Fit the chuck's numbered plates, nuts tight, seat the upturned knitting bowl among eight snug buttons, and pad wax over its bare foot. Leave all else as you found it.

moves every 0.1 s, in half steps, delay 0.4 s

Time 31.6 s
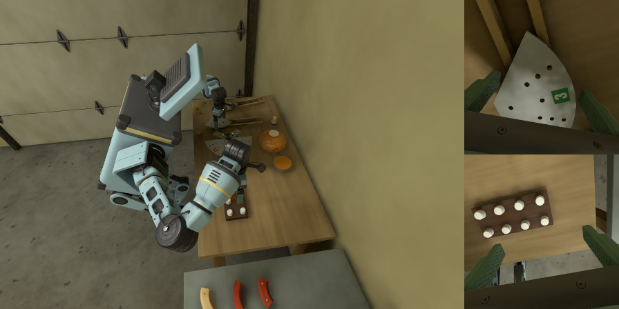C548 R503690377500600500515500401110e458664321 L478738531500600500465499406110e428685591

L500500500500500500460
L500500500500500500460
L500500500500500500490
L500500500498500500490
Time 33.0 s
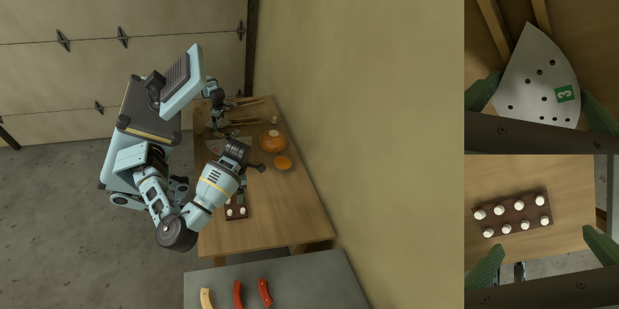C548 R503690377500600500515500401110e458664321 L476740532500600499465499406108e426685592

L508450487500452500500
L511450483500450500500
L511450483500450500500
L511450483500450500500e526476488
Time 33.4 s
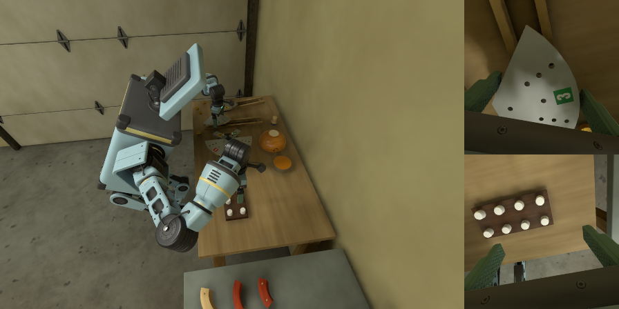C548 R503690377500600500515500401110e458664321 L476733532500600499472499404106e427683592

L509450481500448500500e526474488
L511450481500450500500e524474489
L511452481500450500490
L511454481500450500500
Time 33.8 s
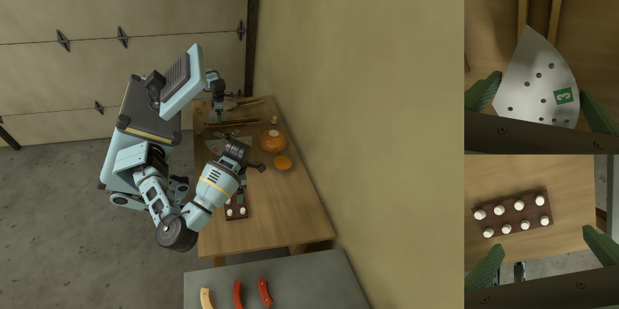C548 R503690377500600500515500401110e458664321 L478722528500600500509500400106e432680590

L516460476500450500500
L519468468500450500500e532470478
L524482461500450500500e534462473
L527492458500450500500e537476471
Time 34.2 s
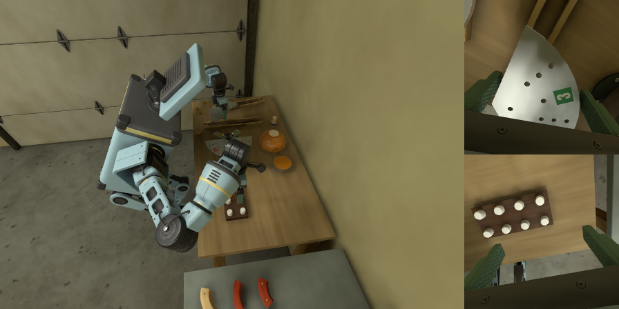C548 R503690377500600500515500401110e458664321 L480711525501600500546500411106e438674587

L527498456498450500500e540484466
L527500456498448500500
L527498456500448500500
L527498456500450500500
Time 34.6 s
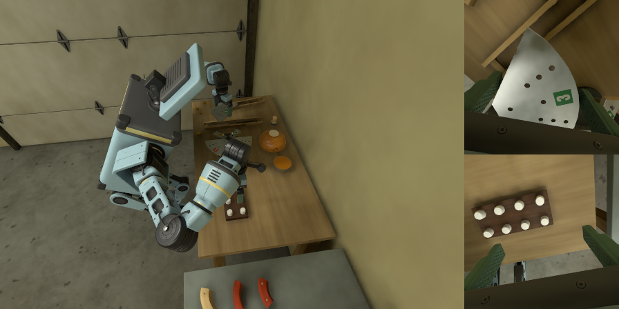C548 R503690377500600500515500401110e458664321 L485705518501600501576500435105e445668582

L527498456500450500500
L527498458500450500500
L527498456500450500500
L527500456498450500500e526486461
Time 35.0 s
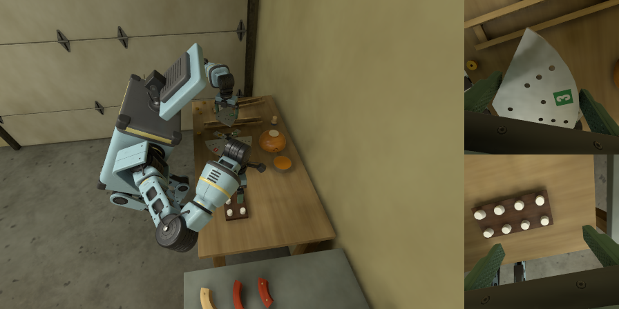C548 R503690377500600500515500401110e458664321 L490705509500600502595501469105e454666574

L525502457498452500500
L522506461500456502500
L519512470500466502500
L513518480498478500500
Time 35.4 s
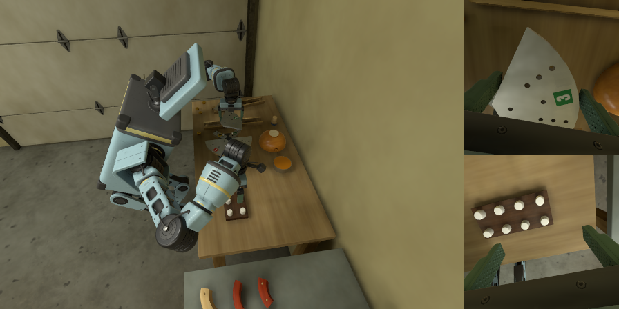C548 R503690377500600500515500401110e458664321 L496705499499600502600501506105e461664565

L505512491
hold
L500498500500500500500
L500498500
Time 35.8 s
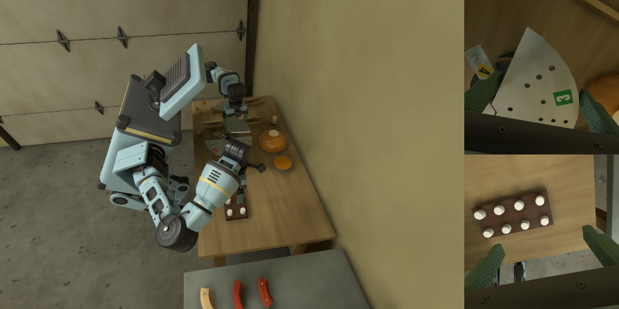C548 R503690377500600500515500401110e458664321 L501707491498600502593502538105e466663558

hold
L497502504496500497500
L497504506493500493500
L499504506491500493500
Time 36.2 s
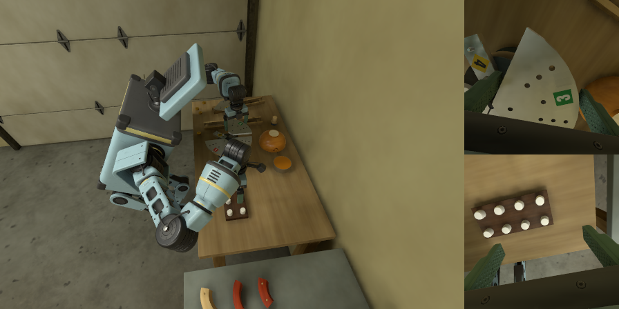C548 R503690377500600500515500401110e458664321 L502709490498600501591501542105e467664557

L499502504
L500502500
L500502500
L500504500
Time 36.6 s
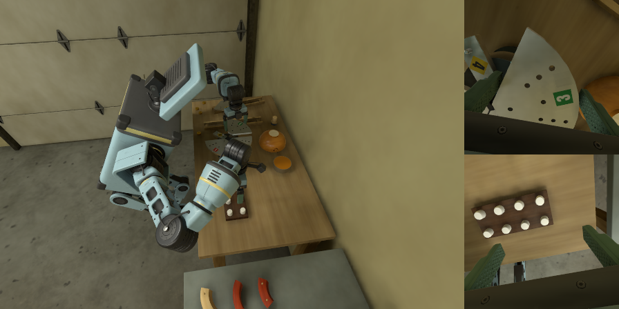C548 R503690377500600500515500401110e458664321 L502710490501600498591500542105e466665559

L500504500
L500504500
L500502500
L498502500
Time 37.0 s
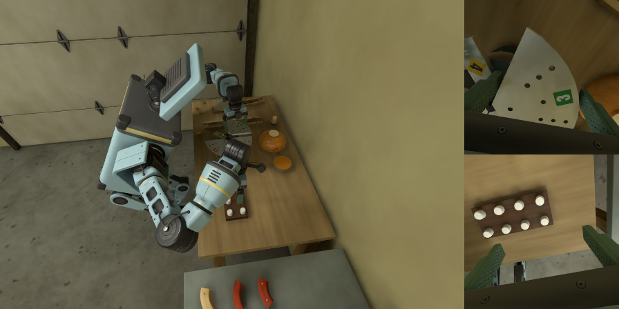C548 R503690377500600500515500401110e458664321 L502711491502600496591500542105e465666561

hold
hold
hold
L500500500
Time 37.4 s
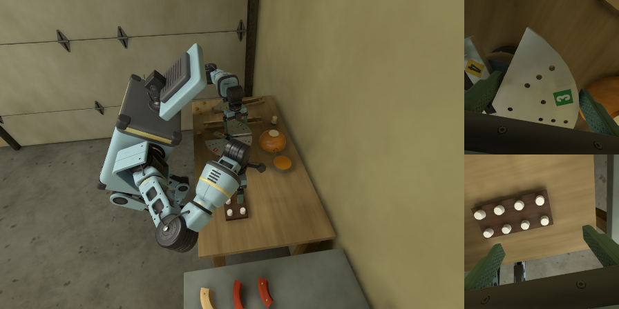C548 R503690377500600500515500401110e458664321 L502712491502600496591500542105e465667561

L500504500
L500508500
L500510500
L500510500
L500510500
L500510500
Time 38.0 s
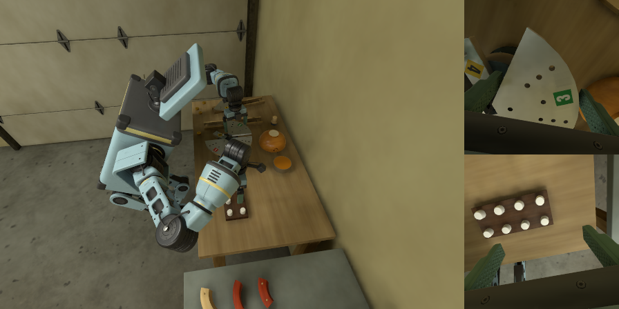C548 R503690377500600500515500401110e458664321 L502713490502600496591500542105e465667561

L500510502
L500508502
L500504500
hold
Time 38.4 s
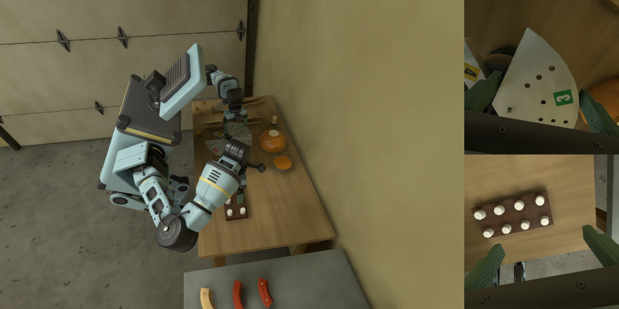C548 R503690377500600500515500401110e458664321 L502715490502600496591500542105e465669561

hold
L500498500
hold
hold
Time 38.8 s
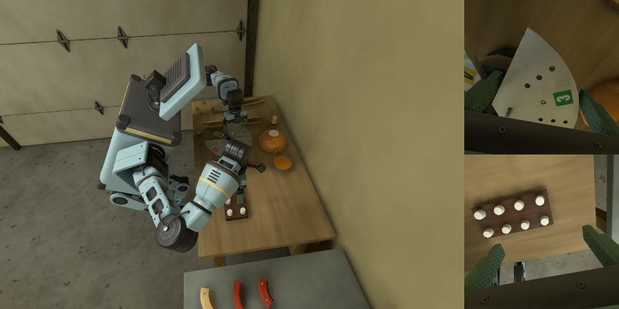C548 R503690377500600500515500401110e458664321 L502717491502600496591500542105e465670561

hold
L500500500500500500510
hold
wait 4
L500480502
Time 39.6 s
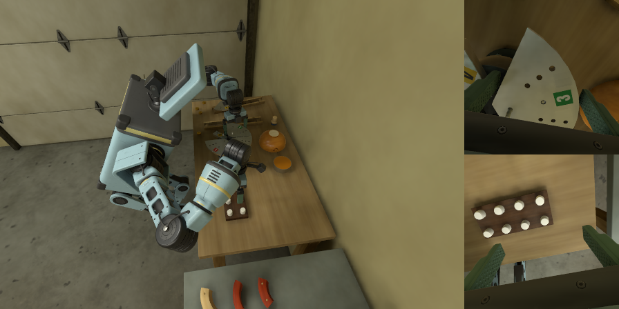C548 R503690377500600500515500401110e458664321 L502717491502600496591500542110e465670561

L499458508500498500500
L495454536500488500500
L490462569502478500500
L486480591502472502500
L487494601500470502500e441498566
L486502603500468500500e436500563
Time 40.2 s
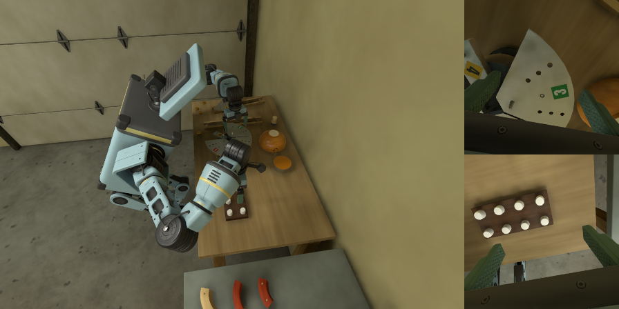C548 R503690377500600500515500401110e458664321 L502711492502600496590500543110e465668562

L486504603502468500500e434504559
L484510603502468502500
L485516601502468502500
L487522601502468500500
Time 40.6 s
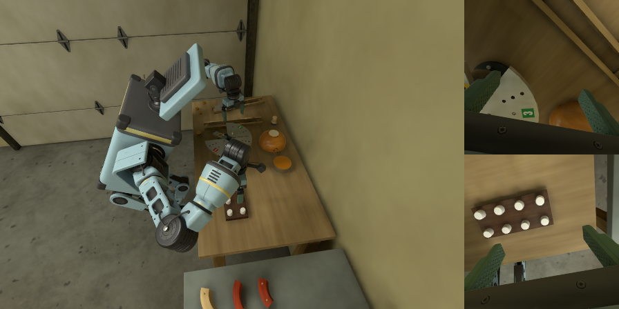C548 R503690377500600500515500401110e458664321 L499707512502600497579500561110e454666574

L487526601502468500500
L485530599502468502500
L487530599502468502500e443508526
L487530597502470502500
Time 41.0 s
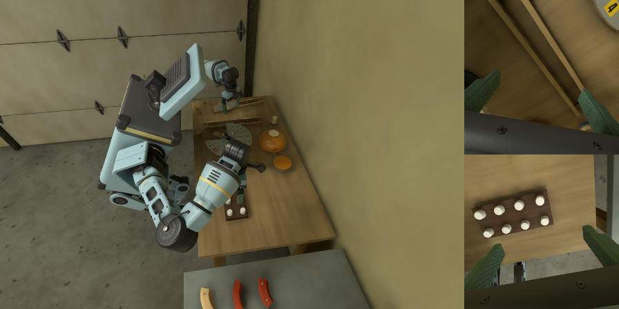C548 R503690377500600500515500401110e458664320 L496710534502600498561500579110e440668585

L487530597502470500500
L486534593500470500500
L487534585500470500500
L491538559502478502500
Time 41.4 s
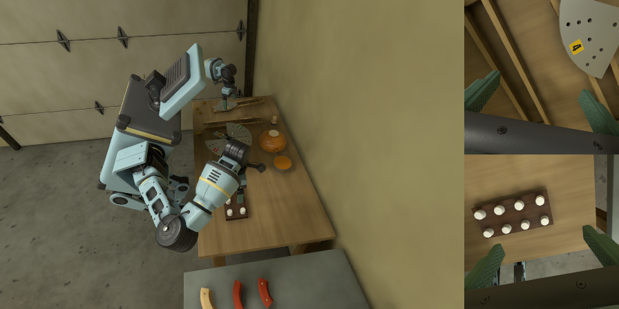C548 R503690377500600500515500401110e458664320 L493716556501600499541500591110e427672593

L497538534502488502500
L500524514
hold
hold
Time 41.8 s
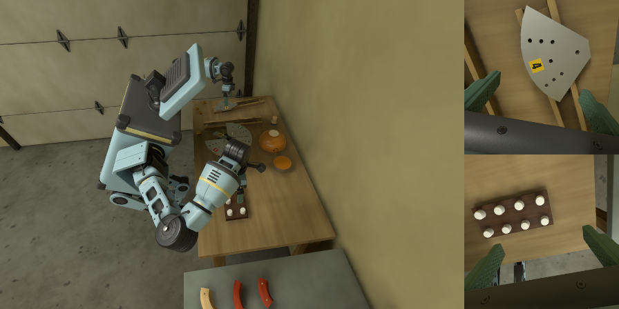C548 R503690377500600500515500401110e458664320 L490724575500600499520501598110e416674596

hold
L502516498
L504534499
L504540499500498500500
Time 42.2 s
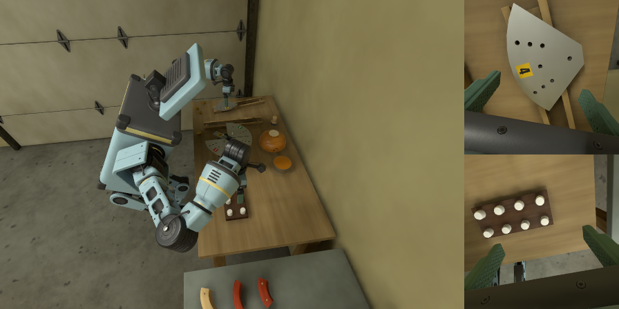C548 R503690377500600500515500401110e458664320 L490728578500600500517500599110e415676596

L502536500
L496526499500500500500
L490518500
L486514502
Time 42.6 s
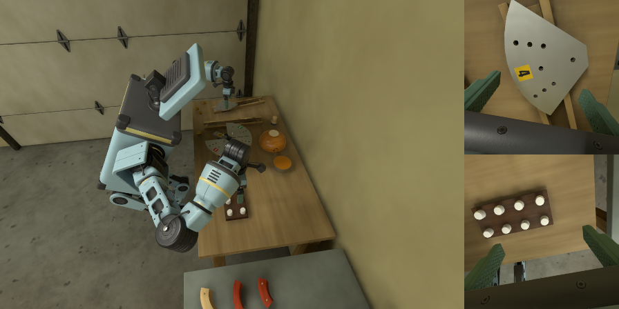C548 R503690377500600500515500401110e458664321 L491733578500600500517500599110e415677596

L484512502
L490506500
hold
hold
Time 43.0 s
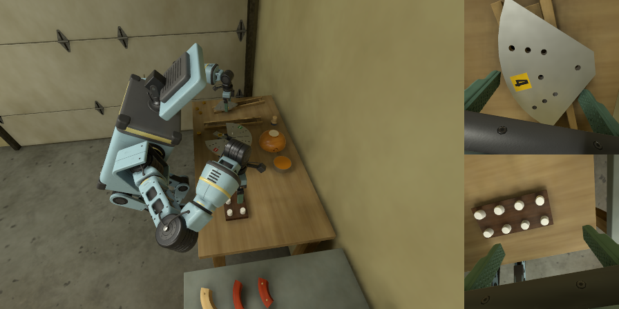C548 R503690377500600500515500401110e458664321 L489738578500600500516500599110e415678596

L500500500500500500460
L500500500500500500460
L500500500500500500460
L500500500500500500490
L500500500500500500490
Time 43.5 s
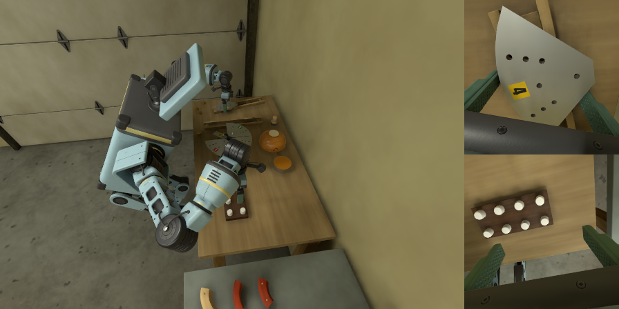C548 R503690377500600500515500401110e458664321 L488739578500600500516500599110e413679597

L500500500500500500490
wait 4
L500478498500502500500e502488500
L499456494500506500500
L497446477500522500460
L494448459500538502490
L494452446500548500490
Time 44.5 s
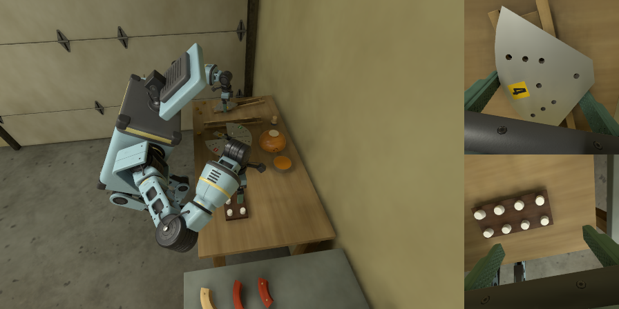C548 R503690377500600500515500401110e458664321 L488739578500600500516500599108e413679597

L491458440500550500490
L491460438500550500500
L493462436500552500500
L493462438500550502500
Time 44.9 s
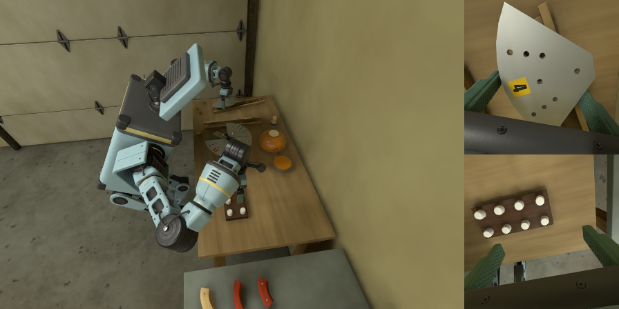C548 R503690377500600500515500401110e458664321 L487729573499600500532500595106e413676597

L491462438500550502500e525482494
L491460438500550500500
L491460438500550500500
L493464436500550500500
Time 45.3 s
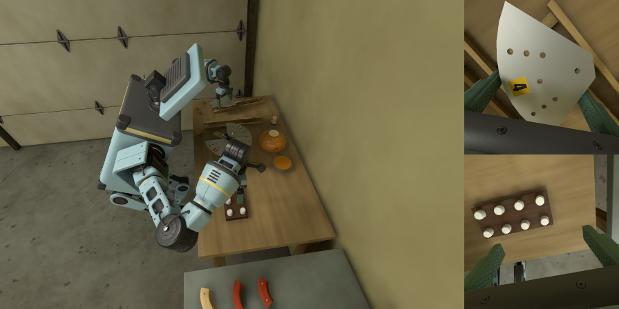C548 R503690377500600500515500401110e458664321 L485721560500600500565500576105e417674596

L494466434500550500500
L492470434500550502500
L490474432500550502500
L490482430500550500500e544486476
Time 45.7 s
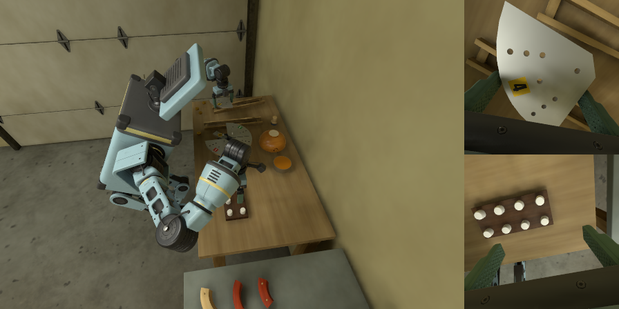C548 R503690377500600500515500401110e458664321 L483712547500600500589500546105e423671594

L491488428500550500500e544482474
L491494428500550500500
L491496428500550500500
L490498430500550502500
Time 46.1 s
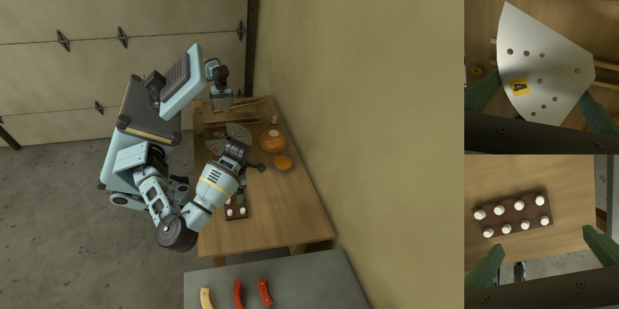C548 R503690377500600500515500401110e458664321 L481706532499600500600501509105e433668590

L490498430500550502500
L491498428500550500500
L491498428498550500500e548492451
L491498428500550500500e546488452
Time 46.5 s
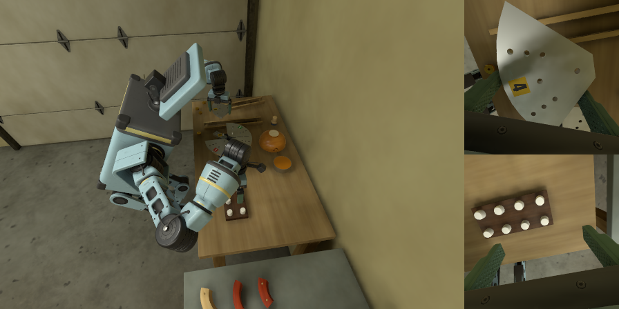C548 R503690377500600500515500401110e458664320 L479705517499600501596501471105e443666583

L491498428500550500500
L490500430500548500500
L491504436500544500500
L495514453500532500500
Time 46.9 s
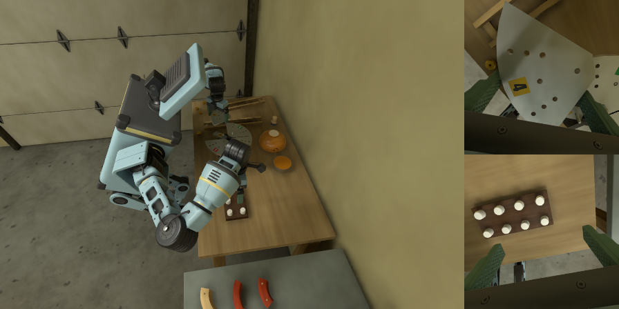C548 R503690377500600500515500401110e458664321 L477705501499600501578501437105e454665573

L497520469500520500500
L498514486500510500500
hold
hold
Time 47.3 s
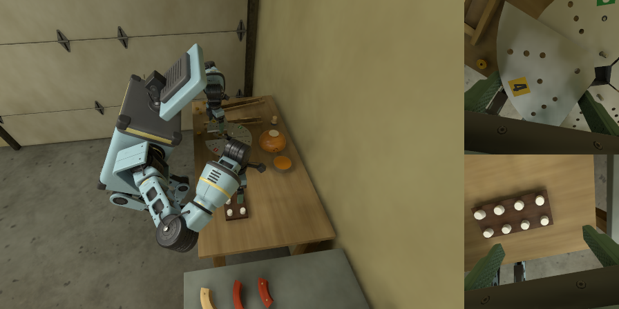C548 R503690377500600500515500401110e458664321 L475705486499600502550502414105e464664561

hold
L498498500501500494500
L494500497504500488500
L494500497504500486500
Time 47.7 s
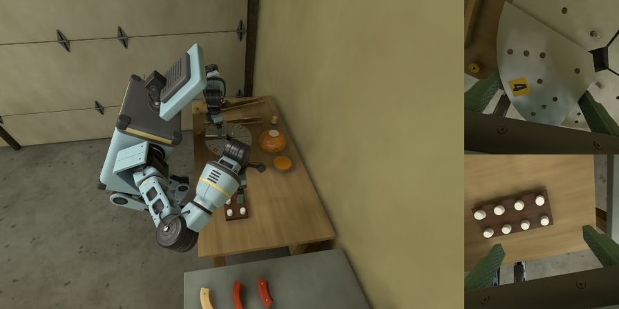C548 R503690377500600500515500401110e458664321 L474708482499600502541502409105e467666557

L494500497503500490500
L496500499503500494500
hold
L500498500
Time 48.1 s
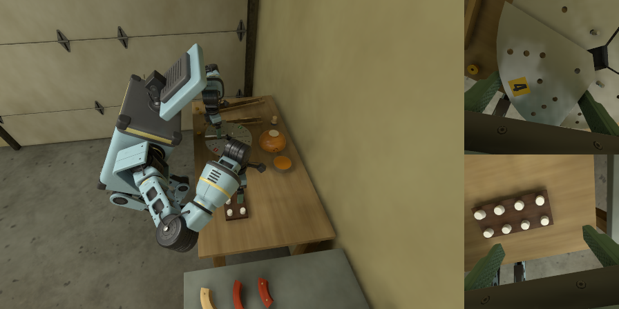C548 R503690377500600500515500401110e458664321 L474709482504600503541501409105e467665557

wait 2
L500500500
L500502500
L500504500
L500504500
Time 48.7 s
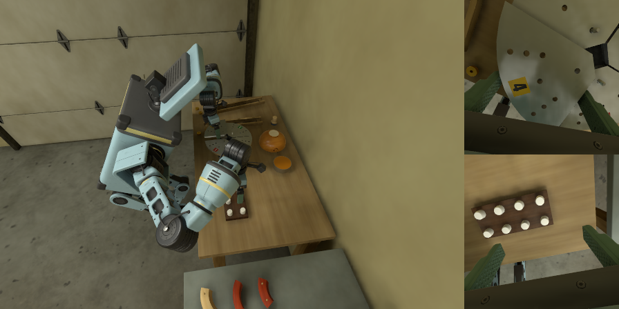C548 R503690377500600500515500401110e458664321 L473709481508600505541501409105e468664556

L500502500
L500502500
L500504500
L500504500
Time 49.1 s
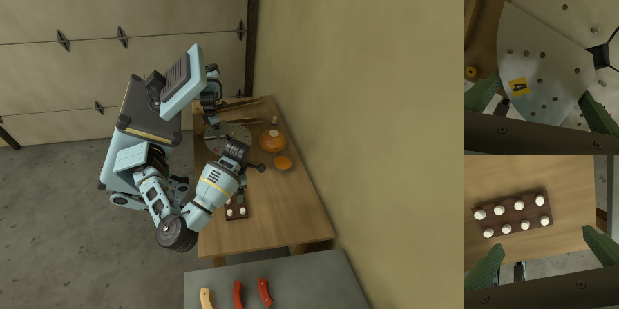C548 R503690377500600500515500401110e458664321 L473710481508600505541501409105e468665556

L500504500
hold
L500500500
hold
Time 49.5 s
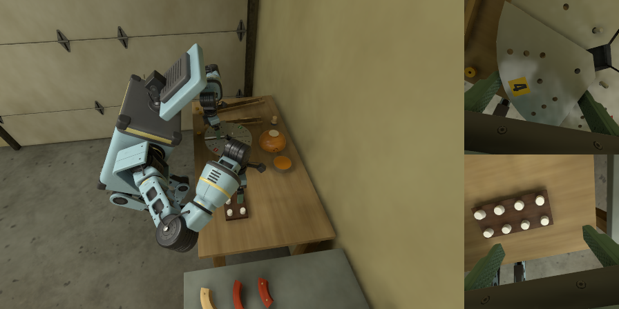C548 R503690377500600500515500401110e458664321 L473711481508600505541501409105e468665556

hold
L498502500
L498506500
L500508500
L500510500
hold
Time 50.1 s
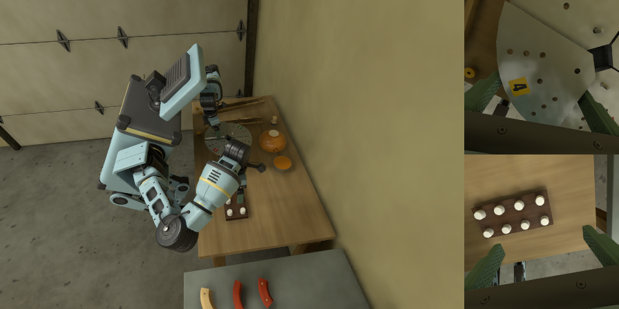C548 R503690377500600500515500401110e458664321 L473712481508600505541501409105e468666556

hold
L500498500502500500500
hold
hold
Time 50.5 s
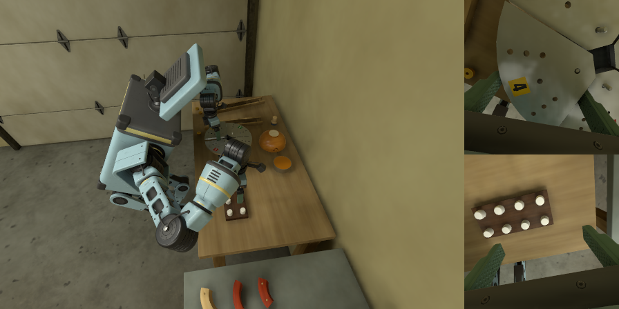C548 R503690377500600500515500401110e458664321 L473713482508600504541500409105e467667557

hold
hold
hold
L500502500502500500510
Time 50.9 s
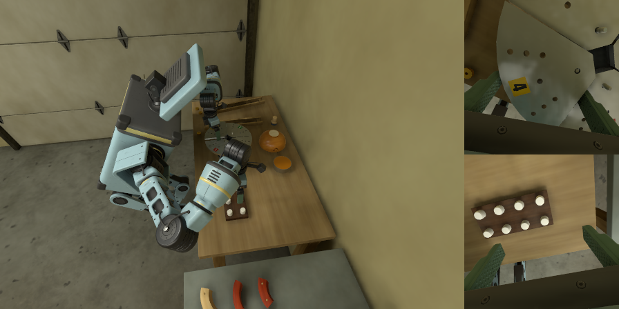C548 R503690377500600500515500401110e458664321 L473713482508600503541500409105e467667557

hold
L500502498
hold
hold
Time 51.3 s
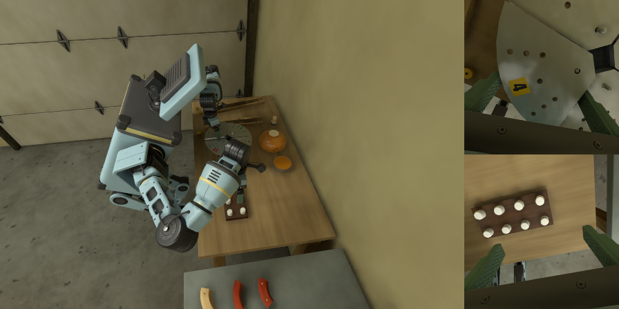C548 R503690377500600500515500401110e458664321 L473713482508600503542500409105e467667557

hold
L500478500
L497454510502496502500
L488454541502476502500
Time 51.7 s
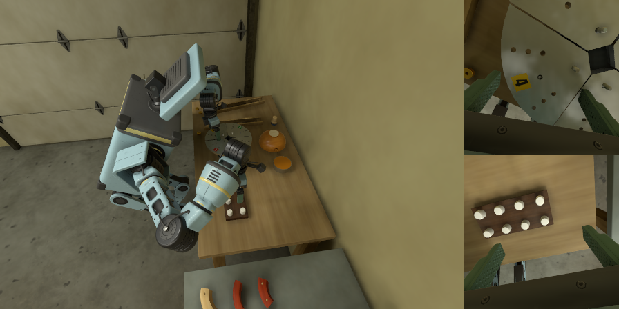C548 R503690377500600500515500401110e458664321 L473713482508600504542500409109e467667557

L480468576500454502460e450470565
L475486597498440502460e428478590
L474498605498436502460e417496593
L474506607498436502500e410514589
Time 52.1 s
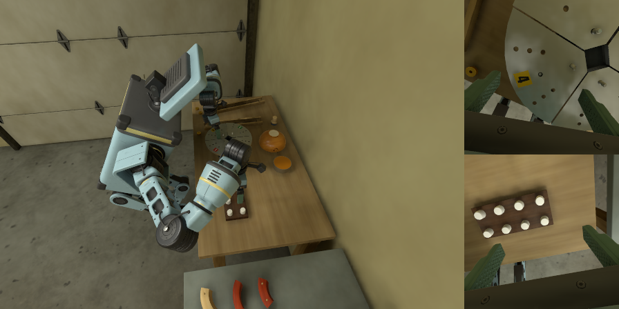C548 R503690377500600500515500401110e458664321 L473708482508600504543501410110e467664557

L474510607500436502500e402522586
L474516605500436502460e398522572
L472522605498436502460e385526567
L474526603498436500472
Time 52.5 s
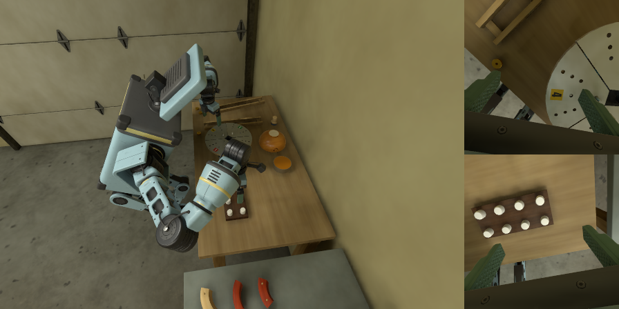C548 R503690377500600500515500401110e458664321 L468704501505600506575500434110e453661574

L475532601498436502500
L475532601498436502500
L475532601500436500500
L475532601500436498500
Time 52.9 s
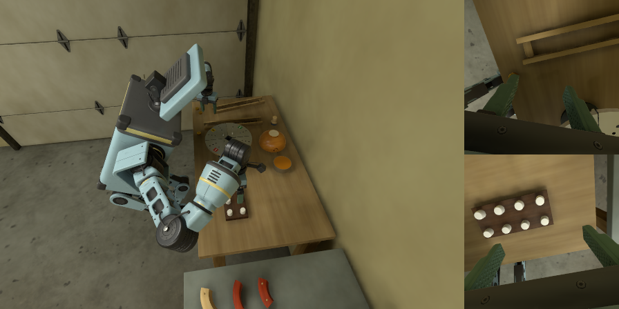C548 R503690377500600500515500401110e458664321 L463707524501600505597500477055e430666591

L475532601498436498500
L475532601498436500500
L475532601500436500500
L477530600500438498500e427510489
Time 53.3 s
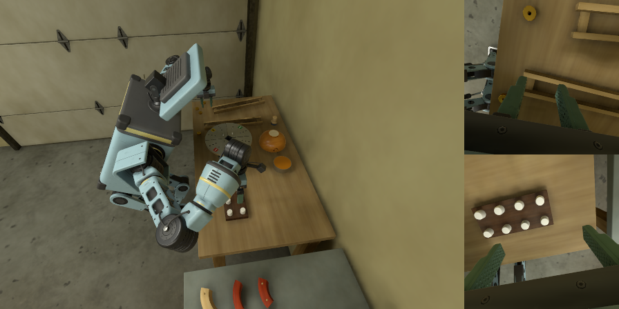C548 R503690377500600500515500401110e458664321 L457714546498600503597501525042e403672598

L477532600500438498500e435510488
L477534598500438498500e445508488
L478536590500442498500e459502488
L484540564500458498500e473502492
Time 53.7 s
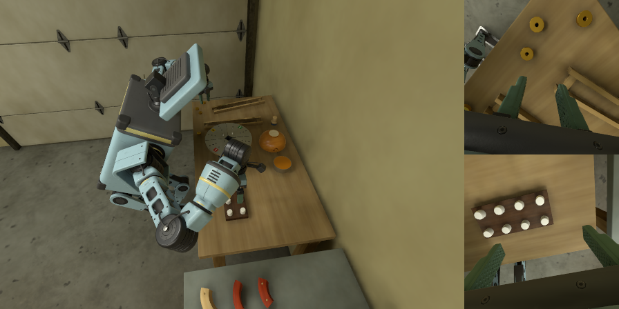C548 R503690377500600500515500401110e458664321 L452721568498600501573501568042e382675598

L490540537500474498500
L498524514
L499508504502496500500
hold
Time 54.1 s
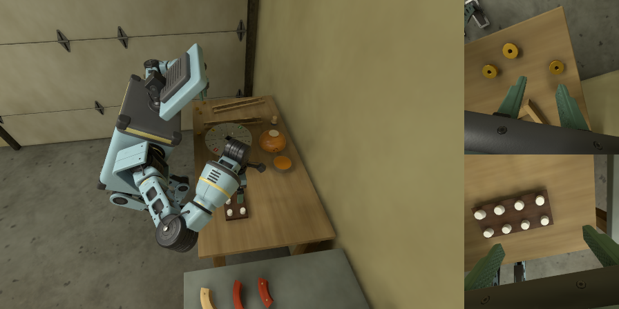C548 R503690377500600500515500401110e458664321 L447729589499600500536501593042e370677595

hold
L503516496
L505532497
L504538499
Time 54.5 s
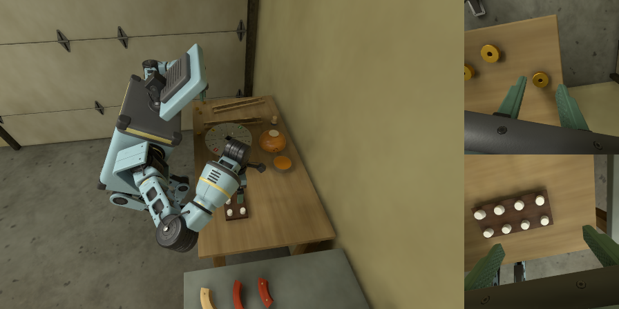C548 R503690377500600500515500401110e458664321 L446734594500600500524500597042e368677594

L502534500
L502528498
L500522498
L500512500
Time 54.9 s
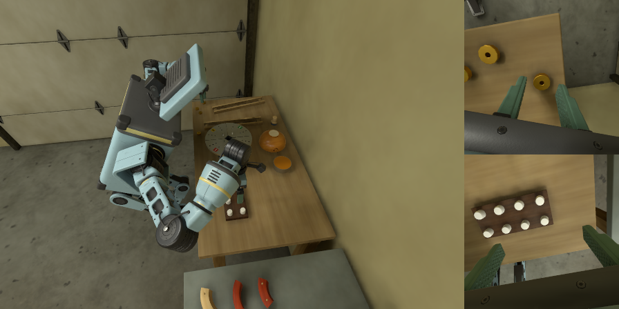C548 R503690377500600500515500401110e458664321 L446738594500600500524500597042e369677594

hold
hold
L500504502500500500495
L500500502500500500460
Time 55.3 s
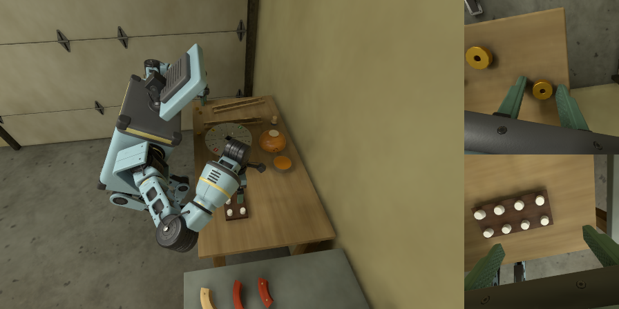C548 R503690377500600500515500401110e458664321 L447744594500600500524500597042e370676595

L500500502502500500460
hold
hold
hold
